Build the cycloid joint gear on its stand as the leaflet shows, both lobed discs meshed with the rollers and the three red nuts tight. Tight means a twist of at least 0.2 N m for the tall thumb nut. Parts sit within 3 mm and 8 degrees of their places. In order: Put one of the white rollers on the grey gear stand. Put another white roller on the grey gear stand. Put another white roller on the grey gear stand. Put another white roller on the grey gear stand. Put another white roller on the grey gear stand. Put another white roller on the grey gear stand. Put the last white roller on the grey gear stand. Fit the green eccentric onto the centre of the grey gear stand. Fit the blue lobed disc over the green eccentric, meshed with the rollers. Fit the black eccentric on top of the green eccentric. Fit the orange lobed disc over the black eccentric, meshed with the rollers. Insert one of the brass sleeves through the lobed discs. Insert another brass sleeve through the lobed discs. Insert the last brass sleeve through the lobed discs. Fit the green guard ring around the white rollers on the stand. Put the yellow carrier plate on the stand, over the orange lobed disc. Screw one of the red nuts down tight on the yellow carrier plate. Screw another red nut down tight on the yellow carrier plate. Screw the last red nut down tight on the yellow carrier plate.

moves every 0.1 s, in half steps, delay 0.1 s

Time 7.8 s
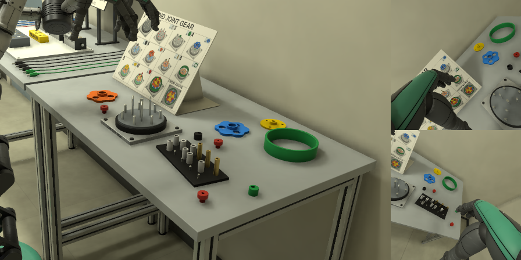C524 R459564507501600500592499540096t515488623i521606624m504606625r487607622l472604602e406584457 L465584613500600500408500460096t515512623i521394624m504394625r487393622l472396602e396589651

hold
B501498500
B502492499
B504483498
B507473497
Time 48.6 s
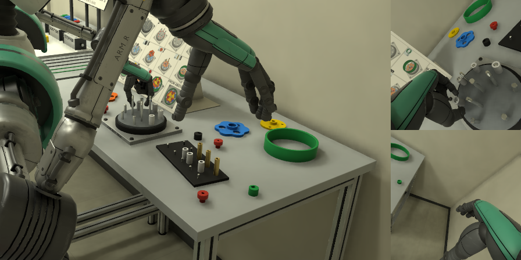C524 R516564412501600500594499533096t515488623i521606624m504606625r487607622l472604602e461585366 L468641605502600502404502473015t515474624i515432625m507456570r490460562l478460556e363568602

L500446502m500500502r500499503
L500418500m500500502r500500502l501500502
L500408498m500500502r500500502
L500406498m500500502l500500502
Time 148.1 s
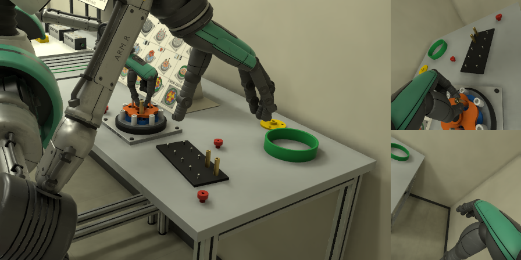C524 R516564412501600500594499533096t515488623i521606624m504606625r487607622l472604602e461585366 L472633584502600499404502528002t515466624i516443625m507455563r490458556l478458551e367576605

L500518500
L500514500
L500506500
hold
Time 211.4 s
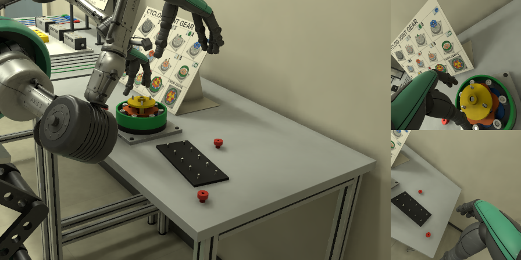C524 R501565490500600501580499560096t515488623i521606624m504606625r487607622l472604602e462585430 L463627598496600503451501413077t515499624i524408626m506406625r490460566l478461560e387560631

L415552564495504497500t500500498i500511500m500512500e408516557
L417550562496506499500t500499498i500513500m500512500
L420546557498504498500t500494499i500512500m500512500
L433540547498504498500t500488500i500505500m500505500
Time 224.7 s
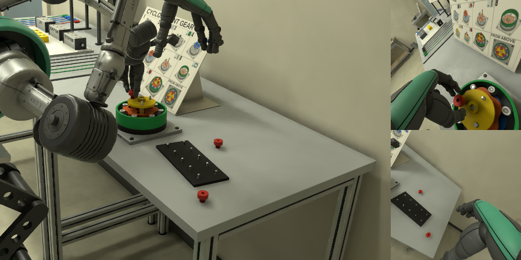C524 R501564490501600500580499560096t515488623i521606624m504606625r487607622l472604602e462585430 L464627594500600500545500411033t515477624i523429626m507430625r490460566l478461560e405556610

hold
L500500500
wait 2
Lt500496500i500505500m500504500
Lt500495500i500506500m500505500
Li500506500m500505500
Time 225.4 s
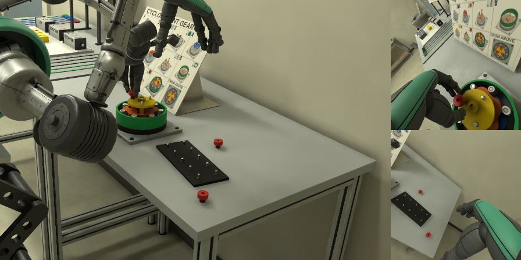C524 R501565490500600500580499560096t515488623i521606624m504606625r487607622l472604602e462585430 L465627594500600500545500411026t515474624i523433626m506433625r490460566l478461560e405556610

Lt500496500i500506500m500505500
Lt500496500i500501500m500505500
L500500498t500499500m499500500
Lt500495499i500505499m500502499
Lt501490497i499508498m500505498r500500497l501500497
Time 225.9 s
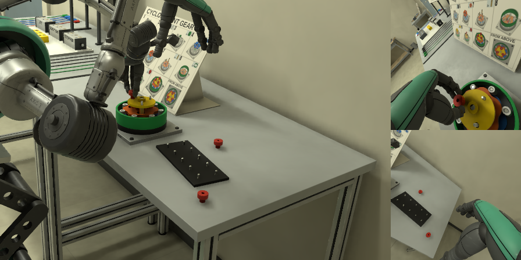C524 R501564490500600500580499560096t515488623i521606624m504606625r487607622l472604602e462585430 L465627594500600500545500411022t515471624i524435626m506435626r490460566l478461560e405556610

L500500500500506500500t501489497i499509498m500507498e501494496
L500500498500528500500t501489497i499509497m500507497r500500497e489484506
L500498498500554500500t501488496r500500497l501499497
L500498500500588500500t501487496i498509497m500507497
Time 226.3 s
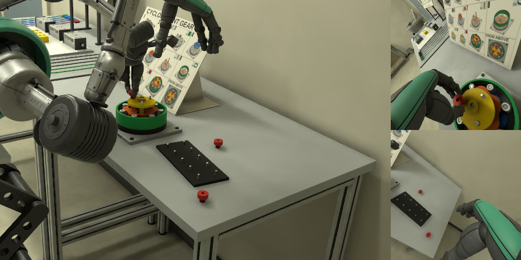C524 R501565490500600500580499560096t515488623i521606624m504606625r487607622l472604602e462585430 L464627594500600500528500404019t516470624i524436626m507436625r490460562l479461556e403554612

L500498500500612500500t501486496i498510497r500500497e443470552
L498498500500622498500i498509497r500499497l500500498
L498498498500622498500l500500498e418482568
L498498498500622500500r500499498l500500498
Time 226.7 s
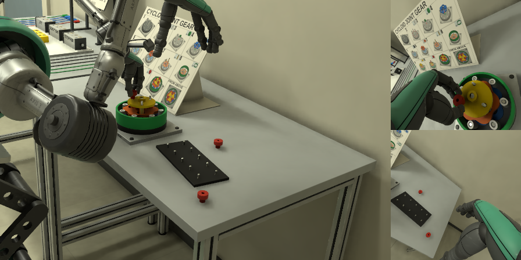C524 R501564490500600500580499560096t515488623i521606624m504606625r487607622l472604602e462585430 L464627594500600500449500414018t516470624i524437625m507436625r490459558l479460553e390549623

L498498498500624500500e408508568
L498500500498622500500
L498498500498616500500m499507497r500499499l500499499e426516544
L498498500498600498500
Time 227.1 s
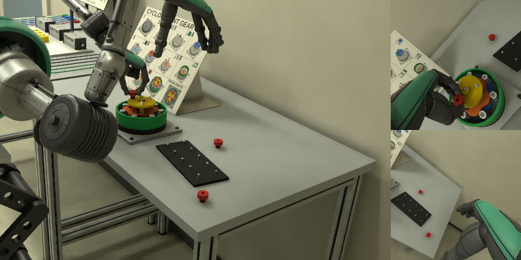C524 R501564490500600500580499560096t515488623i521606624m504606625r487607622l472604602e462585430 L464627594499600500402499482018t516469624i524436625m506436625r490459557l479460552e373552635

L500498498498586498500e467520522
L500498500498578498500t500486496r499499499l500499499
L500498500498576500500e495542517
L500498500500574500500
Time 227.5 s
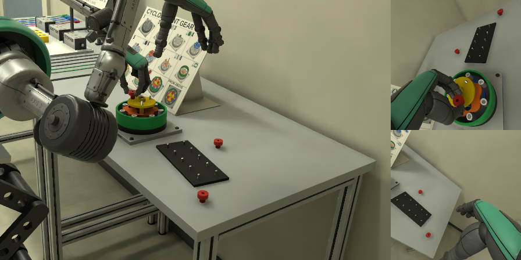C524 R501565490500600500580499560096t515488623i521606624m504606625r487607622l472604602e462585430 L464627594500600500408500538018t515469624i524437625m505437625r490458556l478458551e369558639

L500498500500576500500
L500498500500586500500e531562503
L500500500500600500500
L500500500500612500500e571548474
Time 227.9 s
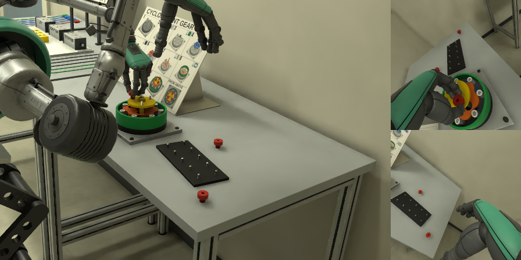C524 R501564490501600500580499560096t515488623i521606624m504606625r487607622l472604602e462585430 L464627595499600501445499583018t515470624i524437625m505437625r489457556l478458551e375570640

L500498500498618500500
L502498500498622500500e602522439
L502500500500624500500
L502498498502626500500
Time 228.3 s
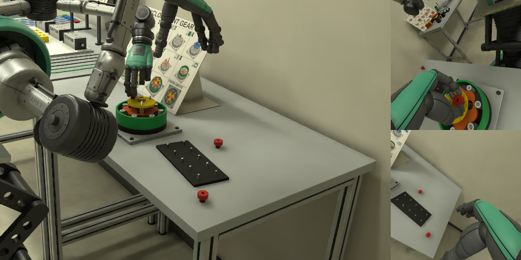C524 R501564490501600500580499560096t515488623i521606624m504606625r487607622l472604602e462585430 L465627595500600499526501597018t516470624i524437625m505437625r489457556l478458551e393576629

L500498498502626500500e589498409
L502498498502602500500
L500498498502556502500
L500498500t498485495
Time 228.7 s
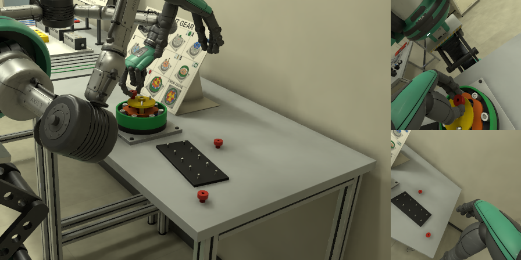C524 R501565490500600500580499560096t515488623i521606624m504606625r487607622l472604602e462585430 L465627594500600499580501559018t517470624i524437625m505438625r489457556l478458551e406576616

hold
L500498500504500499500
Lt499492498i499505499m500503499
L500498500502498500500t501499500i500501500m500501500
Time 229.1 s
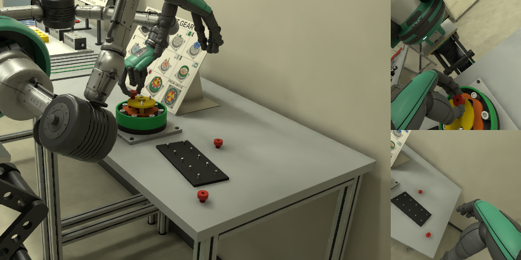C524 R501564490500600500580499560096t515488623i521606624m504606625r487607622l472604602e462585430 L465627595499600500581501558018t516470624i524437625m505437625r489457556l478458551e407576615

L500498500500488500500t501501500i500499500m500499500
L498498500500470500500t500502500i500499500m500499500
L498500502500444500500t500502500i500498500m500498500e468498542
L498500502500410500500t500502500i500498500m500497500
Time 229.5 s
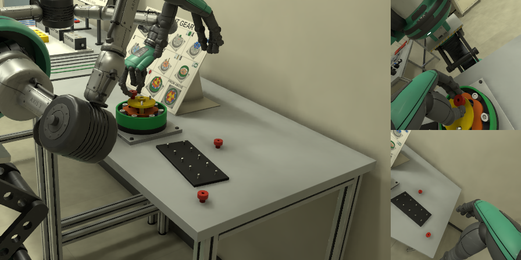C524 R501565490500600500580499560096t515488623i521606624m504606625r487607622l472604602e462585430 L465627594499600500568500574023t516473624i524435626m505435625r489457556l478458551e404576619

L498500502500386500500t500504500i500495500m500495500r500502502l500501501e420496582
L496496503500376498500t499504500r500502506l501502505
L496496501500374498500m501497500r500500505l500501504e397480575
L496498499500374498500m501498500r500500503l501501503
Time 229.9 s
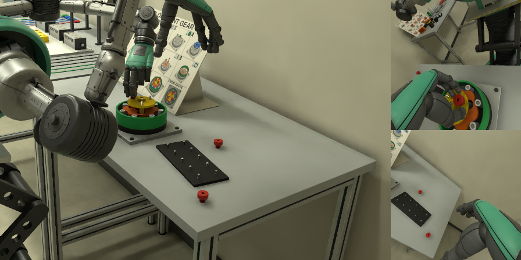C524 R501564490500600500580499560096t515488623i521606624m504606625r487607622l472604602e462585430 L464627595499600501492499600032t516477624i524430626m506430625r490459561l478460555e386574634

L498498498500380498500r500500502l501502503e404464546
L500498500498388498500e423450527
Re500500500 L500500498497398496500r500500502l501501502e446426507
L500498498499408496500r500500502l500500502
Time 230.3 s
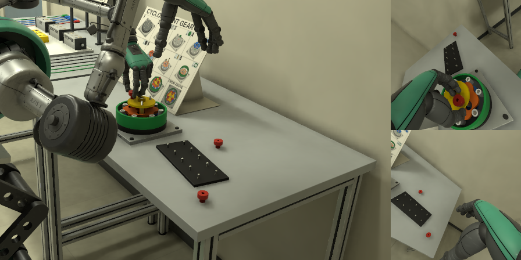C524 R501564490500600500580499560096t515488623i521606624m504606625r487607622l472604602e462585430 L464627595499600500423499564033t515477624i524430626m506429625r490459563l479462557e371564640

L498500498500420498500r500500502e484410476
L498498498500426500500r500500502
L498500500500426500500l500499501e506452477
L500500498502420500500e514500496
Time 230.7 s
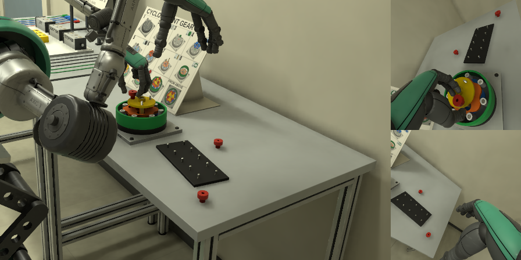C524 R501565490500600500580499560096t515488623i521606624m504606625r487607622l472604602e462585430 L464627594500600499401500515033t515477624i524430626m506429625r490459565l478462559e370549635

L502498500502416500500e525534506
L502498500502408500500
L502500500500392500500
L504498497502380500500e586482444
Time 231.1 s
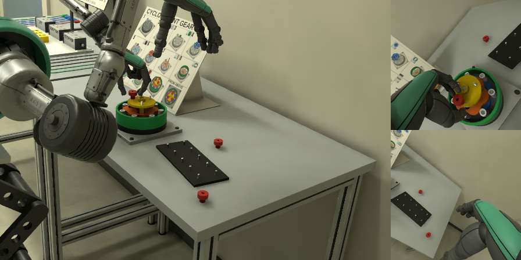C524 R501564490501600500580499560096t515488623i521606624m504606625r487607622l472604602e462585430 L464627594500600499412499452033t515477624i524430626m506429625r490459566l478461560e378552633

L502498498502374500500
L502498498502374502500e593496424
L500500498500374502500
L500500498500376502500e577514425
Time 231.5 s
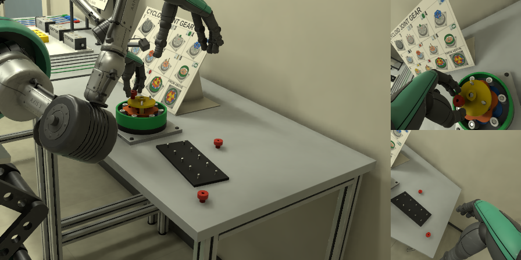C524 R501564490501600500580499560096t515488623i521606624m504606625r487607622l472604602e462585430 L465627594502600499480500402033t515477624i524430626m506429625r490459566l478461560e396552620

L500502498500376502500
L500500498501402504500
L498500498501448504500e526518474
L498500500500484502500
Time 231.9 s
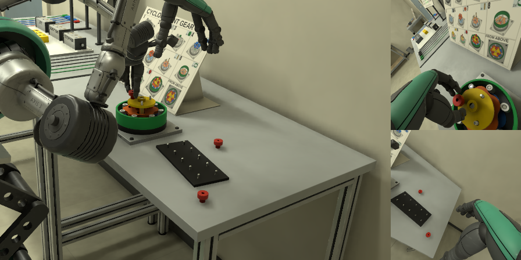C524 R501565490500600500580499560096t515488623i521606624m504606625r487607622l472604602e462585430 L465627594500600500544500410033t515477624i524430626m506429625r490459566l478461560e405556610

hold
hold
hold
Lt500497500i500504500m500502500
Lt500495500i500506500m500505500
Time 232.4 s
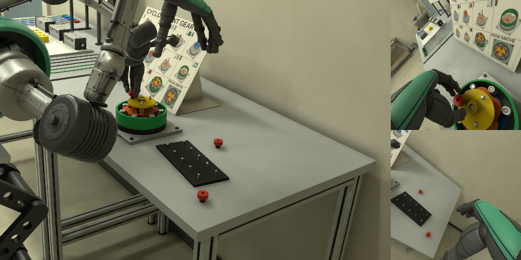C524 R501565490500600500580499560096t515488623i521606624m504606625r487607622l472604602e462585430 L465627594500600500545500411033t515477624i524430626m506429625r490459566l478461560e405556610

Li500506500
Lt499496500i500507500m500505500
Lt499496500i500502499m500505500
Lt500496500m500505500
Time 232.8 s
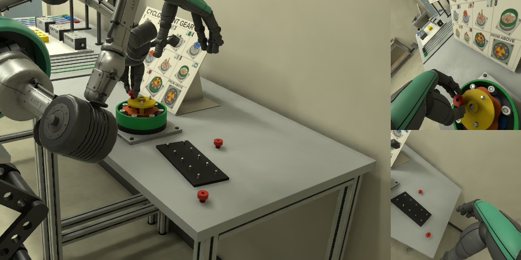C524 R501564490500600500580499560096t515488623i521606624m504606625r487607622l472604602e462585430 L465627594500600500545500411022t515472624i524436626m506435625r490459566l478461560e405556610

Lt500498499i499505499m500501499
Lt501492498i499508499m500503498r500500498l501500498
L500498498500504500500t501489496i498510498m500505497r500500497
L500498498500522500500t501488497m499506498l501499497
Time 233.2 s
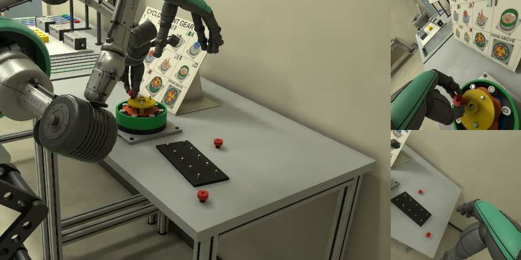C524 R501565490500600500580499560096t515488623i521606624m504606625r487607622l472604602e462585430 L465627594500600500545500411019t515470624i524437626m507435625r490459565l479461559e405556610

L500498498500548500500t501487496i498510497m499506498r500500497
L498498498498582500500t501486496i498511497m500507498r500500497l501499498e461470535
L498498498498608500500t501485495i498511496m500507497l500500498
L498500498500622500500r500500497l500500498e429470562
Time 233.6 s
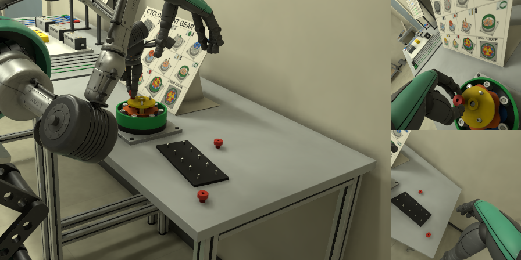C524 R501565490500600500580499560096t515488623i521606624m504606625r487607622l472604602e462585430 L465627594500600500505500400018t515470624i524437626m506436625r490459561l479460556e398552616

L498500498500624498500l500500498
L498498498500624500500e410494573
L498498500498624500500r500499497l500499498
L498498500498622500500e411520563
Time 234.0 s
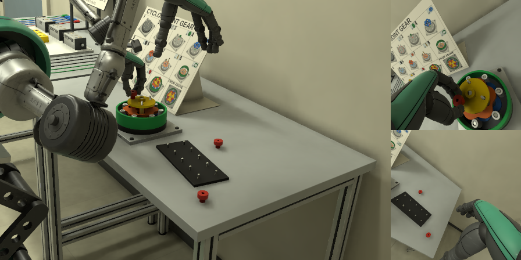C524 R501564490500600500580499560096t515488623i521606624m504606625r487607622l472604602e462585430 L464627594499600500427500431018t515470624i524437626m506436625r490459559l479460553e382551630

L496500501498618498500e420516547
L498498500500606498500r500499499l500499499
L498498500500590498500e461522524
L498498500498580498500
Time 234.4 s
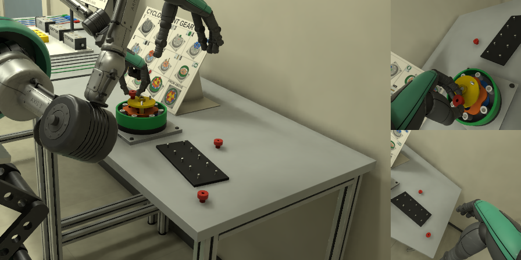C524 R501565490500600500580499560096t515488623i521606624m504606625r487607622l472604602e462585430 L464627594499600501400499503018t515470624i524437625m506436625r490458556l478458551e370554637

L498498502498576498500e490534516
L500498502498576500500
L500498500500576500500
L500500502498582500500
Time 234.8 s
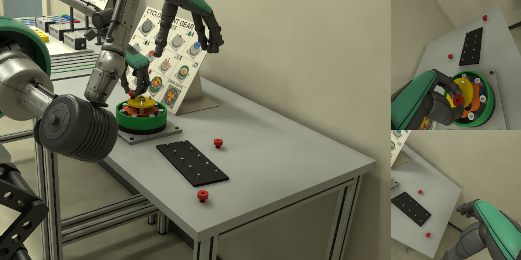C524 R501564490501600500580499560096t515488623i521606624m504606625r487607622l472604602e462585430 L464627594500600500415499553018t515470624i524438625m506436625r490458556l478458551e370564640

L500498502500596500500e547556492
L500498502500608500500
L502498502500618500500
L502498500500624500500e600528443
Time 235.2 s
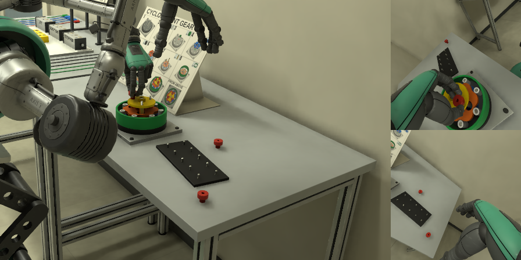C524 R501565490500600500580499560096t515488623i521606624m504606625r487607622l472604602e462585430 L464628595500600500468500595018t515470624i524437625m506436625r490458556l478458551e382575637

L502498500500626500500
L502498500502624500500e600502417
L502498500502624502500
L502498500502610502500
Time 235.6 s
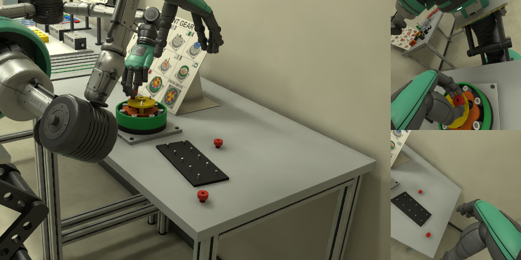C524 R501564490501600500580499560096t515488623i521606624m504606625r487607622l472604602e462585430 L464628595501600499552500586018t515470624i524437625m506437625r490458556l478458551e401577622

L502498498502568502500e540494447
hold
hold
Lt499485495m500505498r500499499
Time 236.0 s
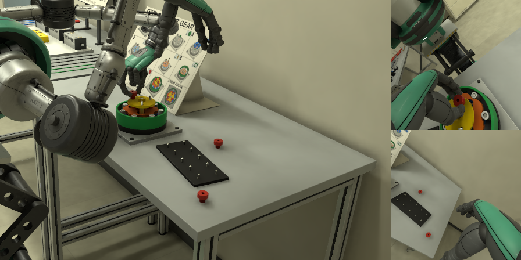C524 R501565490500600500580499560096t515488623i521606624m504606625r487607622l472604602e462585430 L465628595500600499581501558018t516470624i524437625m506437624r490458556l478458551e406576615

Lt499490497i499507498m500503499r500499500
L502498500502498500500t500498500i500502500m500501500r500501500
L502498500502490500500t500501500i500499500m500499500r500501500
L500498500502474500500t500501500i500499500m500499500
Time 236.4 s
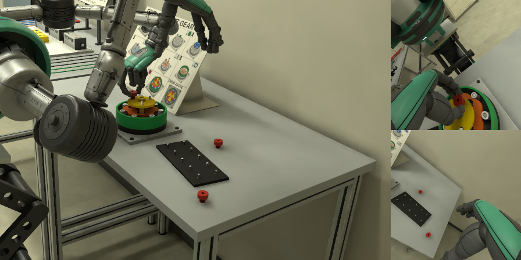C524 R501564490500600500580499560096t515488623i521606624m504606625r487607622l472604602e462585430 L465627595500600499581501559020t516471624i524436626m506436625r490458556l478458551e406576616

L500500500502450500500t500502500i499498500m500498500
L498500502502416500500t500502500i499498500m500497500e449498561
L499500504500390500500t500505500i500493499m500495500r500501502l500501501
L497498505500378498500i500494499r500501504l501502505e402492587
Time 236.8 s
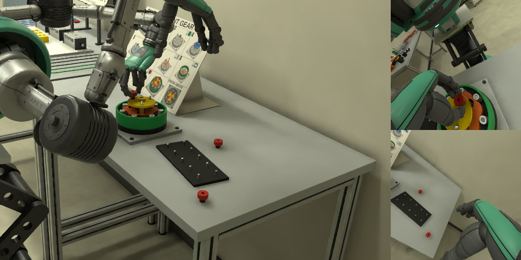C524 R501565490500600500580499560096t515488623i521606624m504606625r487607622l472604602e462585430 L465628594500600501548499587025t516473624i523434626m506434625r490458556l478458551e397576626

L496498501500376498500i500496499m500497500l500501503
L496498499498374498500r500501506l501502503e397472563
L498498498498378498500t499500500i500501500l501502503
L498498500498388498500m500499500r500500504
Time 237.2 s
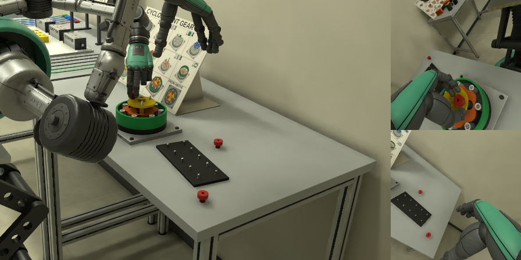C524 R501564490500600500580499560096t515488623i521606624m504606625r487607622l472604602e462585430 L464628595499600501464499593033t516477624i523429625m506430625r490460562l478461555e377571639

L498500498500398498500r500500502l500500502e445432511
L500498498500408498500r500500502l500500501
L500498498500418498500l500500501
L498498498500426498500l500500501e495418470
